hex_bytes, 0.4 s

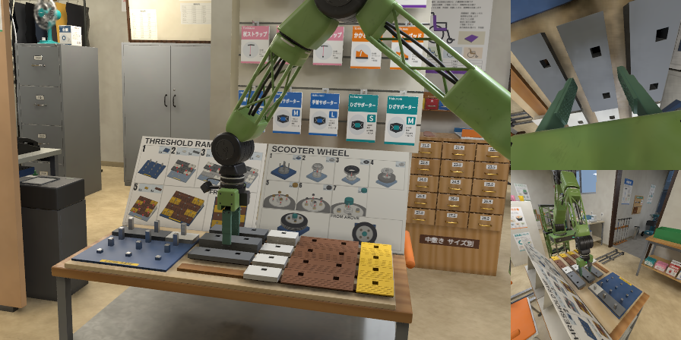R -52 431 1301, 0 100 0, 23 0 97, 70. Base. Camera 478, 1 19 98, 100 -3 0

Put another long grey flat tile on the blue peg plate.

8028028287F37DA800B67800800800
